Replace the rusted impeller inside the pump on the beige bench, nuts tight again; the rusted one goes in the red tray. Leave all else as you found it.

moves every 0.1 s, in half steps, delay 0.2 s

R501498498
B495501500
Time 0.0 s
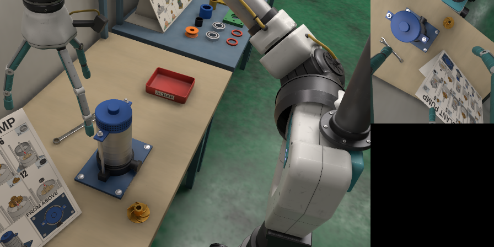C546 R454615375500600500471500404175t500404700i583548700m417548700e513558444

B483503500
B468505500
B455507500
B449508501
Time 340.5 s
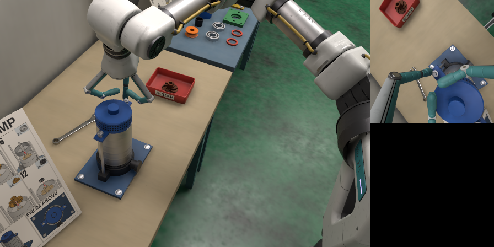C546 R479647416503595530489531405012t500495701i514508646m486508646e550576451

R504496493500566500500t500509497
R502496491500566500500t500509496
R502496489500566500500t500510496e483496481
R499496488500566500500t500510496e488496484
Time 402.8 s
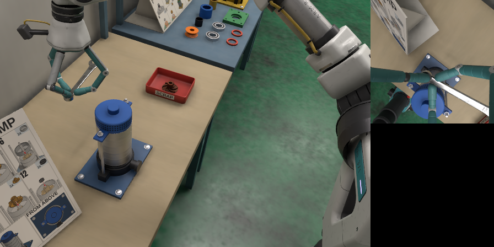C546 R453637395496599484519516597011t500489666i511506667m490506667e543559433

R618498390506430499500
R619498387506430499500
R620496389506432501500e510478489
R614498393506434501500i493498496m506499497e507478486
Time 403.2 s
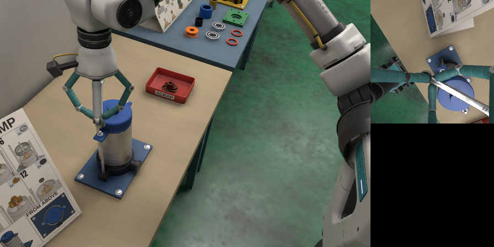C546 R473637377502599488480512597011t500489666i511506667m490506667e548554435

R605498403504440501500t500501500m507499496e502480481
R584510422504452501500i492498495m508498496
R557532445502466500500t500502499i491497494m508498495
R533552467500480500500t500502499i490497494m509497495
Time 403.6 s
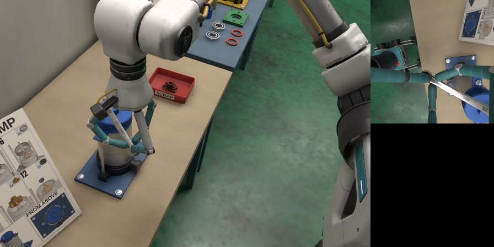C546 R491637361505600493446509584011t500489666i511506667m490506666e549550433

R515566484t500503499m510497494
R505566495i489496493
R502562500t500504499i488496493m511496494
R500548500m512496493e488518501
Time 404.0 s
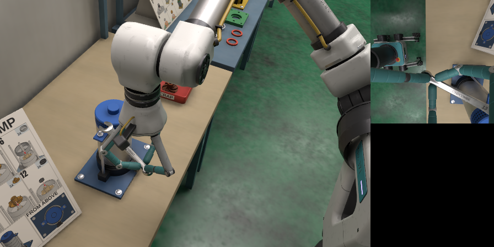C546 R497646356505600494436508577010t500490666i511506667m490506666e547551431

Ri487496492
Ri488496492
Rm511496493
Rt500502499
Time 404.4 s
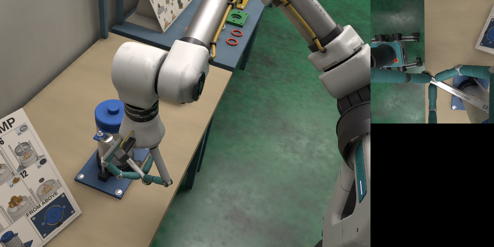C546 R497653356506600494436509577010t500490666i511506666m490507666e545554431

hold
Ri488496493
R501502496500504500500
R501504496500508498500
R499506496
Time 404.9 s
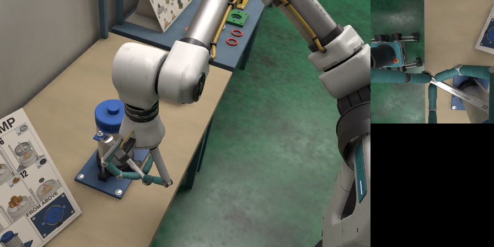C546 R497653356505600493437509577010t500490665i511506666m490506666e545554431

R496504499
R491502504
R486500510
R485500514500496502500
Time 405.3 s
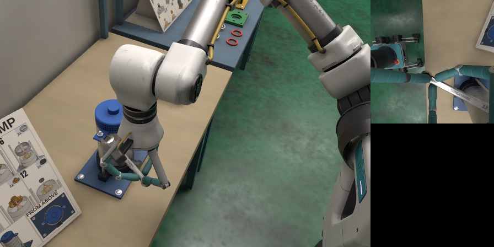C546 R496655356506600493439509579010t500490665i511506666m490506666e544555431

R487500515
R484500510502500501500t500503500i487497492m512497493
R484500500502508500500
R489500496502506500500
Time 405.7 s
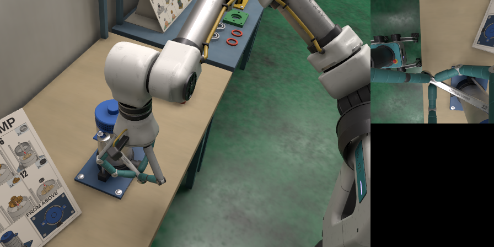C546 R493655359506600493438509578010t500490665i511505666m490506666e544556432

R496500499500502500500
R500498502500498500500
hold
Rt500501499i488497492m511497493
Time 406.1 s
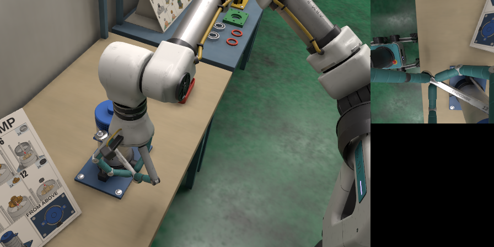C546 R492655358506600493440509579010t500490666i511505666m490506666e543557431

hold
hold
R489498488500514502500
R474500477500528502500t500503500i486497492m513496492
R462500470500538500500
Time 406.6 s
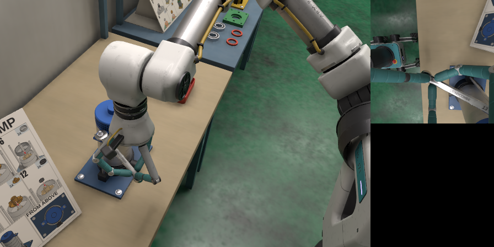C546 R492655359506600493439509579010t500489666i511505666m490506666e543557432

R458500469500542500500i486497491
R454498472500544500500e478494460
R453498474500544502500
R452496479500546502500
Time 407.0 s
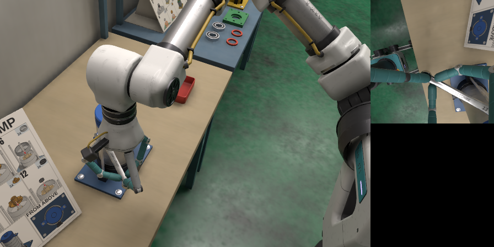C546 R485656354505600492460509591010t500489666i510505666m490506666e540556425

R452498480500544500500t500502500i487498492m512497493
R449498485500544500500
R452498487500542500500
R465498492500530502500
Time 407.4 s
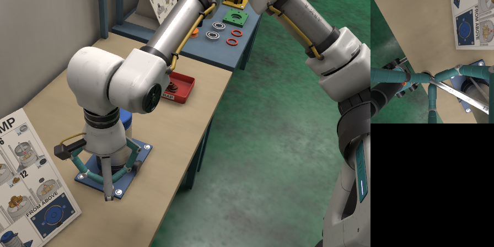C546 R478656351503600491481509598010t500490666i511505666m490506666e537556421

Rt500501500
R495496497
hold
hold
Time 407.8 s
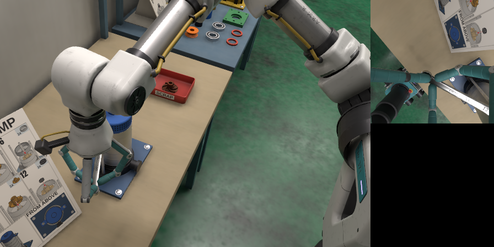C546 R472656350501600491497509600010t500490666i510506666m490506666e535556417

hold
R485498497500514500500
R469498497500528500500
R456498498502538500500e484504469
R451498501502540500500e484504467
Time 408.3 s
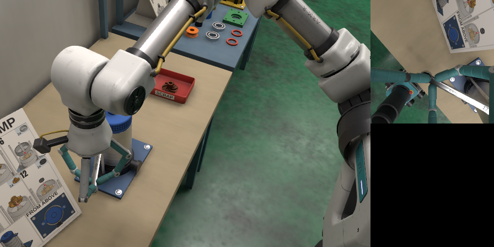C546 R471655350500600490501510600010t500490666i510505666m490506666e535556417

R451496503500542500500e484504469
R452496507500542500500
R451498510500542500500
R453498511502540501500
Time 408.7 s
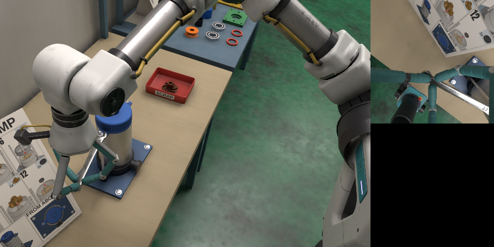C546 R462656350499600491524509597010t500490666i510505666m490506666e533556412

R467498510502530501500
hold
hold
R500496498
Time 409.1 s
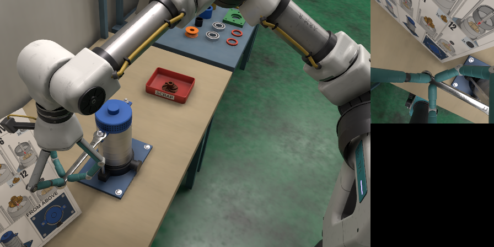C546 R455656352497600492544509589010t500490666i510506666m490506666e531557408

hold
hold
R511498493500492500500
R518498490500484500500
R518496488
